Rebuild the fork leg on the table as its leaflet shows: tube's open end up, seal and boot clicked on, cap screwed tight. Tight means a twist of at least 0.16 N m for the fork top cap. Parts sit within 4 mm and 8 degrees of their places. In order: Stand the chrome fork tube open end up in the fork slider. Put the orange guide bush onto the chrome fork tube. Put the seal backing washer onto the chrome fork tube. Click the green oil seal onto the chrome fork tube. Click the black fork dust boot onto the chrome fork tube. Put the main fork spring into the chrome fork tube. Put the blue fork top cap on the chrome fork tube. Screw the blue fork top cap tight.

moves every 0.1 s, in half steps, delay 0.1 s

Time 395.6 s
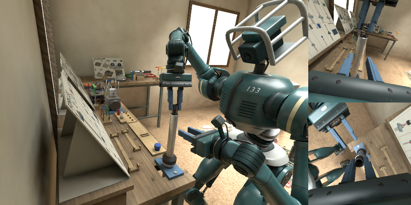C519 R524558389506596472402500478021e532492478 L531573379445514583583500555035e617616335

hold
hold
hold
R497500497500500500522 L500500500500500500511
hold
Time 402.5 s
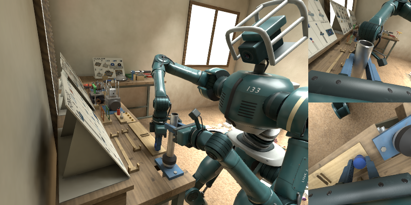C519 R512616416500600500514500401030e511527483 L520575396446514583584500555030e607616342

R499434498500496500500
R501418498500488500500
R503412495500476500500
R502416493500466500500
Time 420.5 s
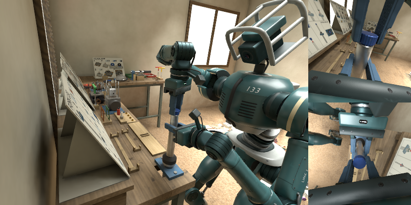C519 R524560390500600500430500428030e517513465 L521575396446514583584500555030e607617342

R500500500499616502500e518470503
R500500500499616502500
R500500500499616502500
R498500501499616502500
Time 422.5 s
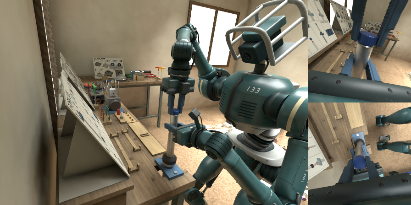C519 R524560390500600500588500547030e538488462 L520576396446514583584500555030e607616342

R501500502502382499500
R500500500500382500500
R500500500500384500500
R499500498500386500500e472528504
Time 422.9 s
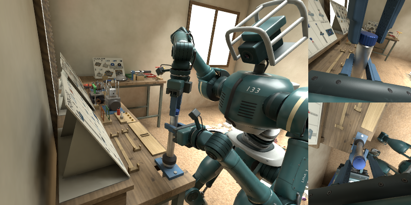C519 R524560390500600500533500594044e532494464 L521575396446514583584500555030e607617342

R499500498502384499500
R502500499502384499500
R500500500499384498500
R500500500499384498500e478528503
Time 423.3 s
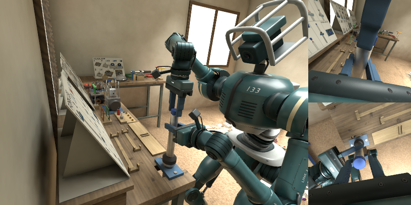C519 R524560390500600500452500588044e526500465 L521575396446514583584500555030e607617342

R500500500500384500500
R502500499502384499500
R502502499502384499500
R499500498499384498500
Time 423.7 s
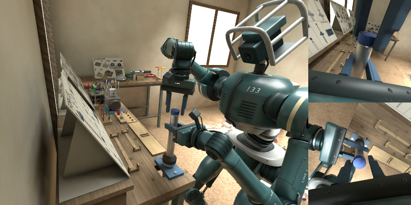C519 R524560390500600500403500524044e521506466 L521575396446514583584500555030e607617342

R500500500499384498500e487524498
R500500500502384499500
R502500499502384499500
R500500500500384500500
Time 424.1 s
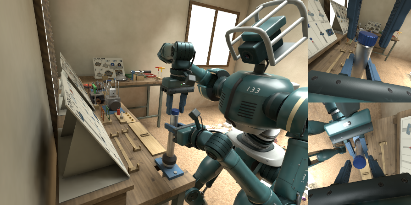C519 R524560390500600500412500452044e518512465 L520576396446514583584500555030e607617342

R500500500499386498500
R500500500502384499500e492520494
R499500498502384499500
R502500499500384500500
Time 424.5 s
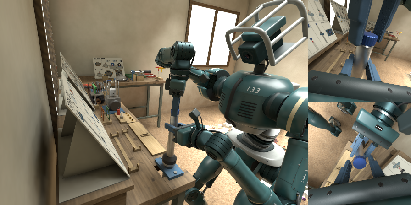C519 R524560390500600500486500401044e515518464 L521576396446514583584500555030e607617342

R500500500500384500500
R500500500502384499500e494516494
R500500500502384499500
R502500499502392499500
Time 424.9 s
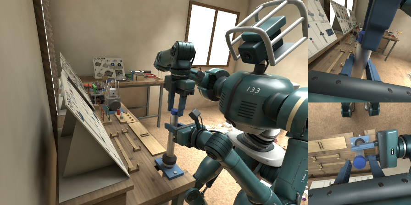C519 R524560390500600500565500424044e514522463 L521576396446514583584500555030e607617342

R500500500502430499500
hold
R500500500500496500500
hold
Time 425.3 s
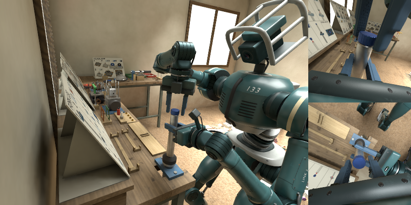C519 R524560390500600501594500466044e513525462 L521575396446514583584500555030e607616342

R500500500500508500481
R500500500500548500500e509470510
R500500500498590501500e515456514
R502500501498610501500
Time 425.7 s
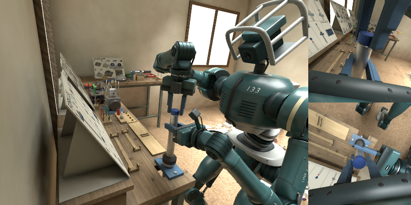C519 R524560390500600501589500454032e513523462 L521575396446514583584500555030e607616342

R501500502498614501500
R502500499500616500500
R502500499500618500500e512472505
R502500499499616502500
